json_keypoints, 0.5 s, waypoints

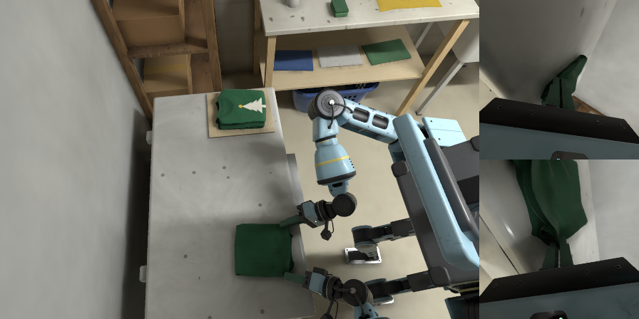R 539 -80 875, 86 6 -51, 51 -6 86, 5. L 552 85 877, 78 -38 -50, 49 -11 86, 2. Base. Camera 691 236 1940, -2 -48 -88, -100 9 -3
{"right": {"points": [436.3, -88.1, 936.3, 533.0, -79.6, 864.6, 545.9, -81.1, 886.2]}, "left": {"points": [458.3, 131.2, 936.7, 557.2, 84.1, 886.5, 546.3, 86.6, 867.6]}, "base": [0.0, 0.0, 0.000]}

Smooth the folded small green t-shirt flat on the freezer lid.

{"right": {"points": [436.3, -88.1, 936.2, 532.5, -79.5, 863.8, 546.3, -81.2, 886.9]}, "left": {"points": [452.9, 133.4, 939.6, 551.4, 86.4, 888.7, 541.4, 88.7, 871.2]}, "base": [-0.2, 0.0, 0.000]}
